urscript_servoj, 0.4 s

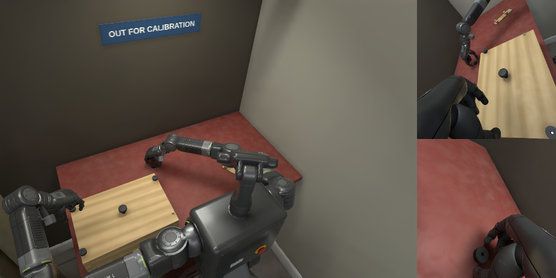R joints 74 2 -81 48 71 -47 1, 620 72 874, 0 0 -100, 71 70 0, 27, tips 15 18 124, 16 76 126, 6 43 74, -10 40 66, -22 39 59. L joints 82 93 -63 91 124 -91 -61, 337 479 1102, 0 0 -100, -41 91 0, 28, tips 15 -17 124, 15 -77 126, 7 -43 74, -10 -40 66, -22 -39 60. Torso joints 319. Base. Camera -318 369 2026, 59 -41 -69, -49 -87 9
servoj([1.2926, 0.0391, -1.4131, 0.8461, 1.2335, -0.8282, 0.0262]) # right
rq_move(183) # right
set_thumb([0.015, 0.018, 0.124]) # right
set_index([0.016, 0.076, 0.126]) # right
set_middle([0.006, 0.043, 0.074]) # right
set_ring([-0.010, 0.040, 0.066]) # right
set_little([-0.022, 0.039, 0.059]) # right
servoj([1.4321, 1.6203, -1.1008, 1.5950, 2.1693, -1.5908, -1.0675]) # left
rq_move(181) # left
set_thumb([0.015, -0.017, 0.124]) # left
set_index([0.015, -0.077, 0.126]) # left
set_middle([0.007, -0.043, 0.074]) # left
set_ring([-0.010, -0.040, 0.066]) # left
set_little([-0.022, -0.039, 0.060]) # left
set_torso([0.319])
set_base([0.000, 0.000, 0.0000])

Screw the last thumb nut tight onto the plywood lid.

servoj([1.2809, 0.0312, -1.4119, 0.8275, 1.2323, -0.8159, 0.0132]) # right
rq_move(182) # right
set_thumb([0.014, 0.017, 0.125]) # right
set_middle([0.006, 0.044, 0.074]) # right
set_little([-0.021, 0.039, 0.059]) # right
set_thumb([0.016, -0.017, 0.124]) # left
set_little([-0.021, -0.039, 0.060]) # left
set_base([0.000, 0.000, -0.0003])
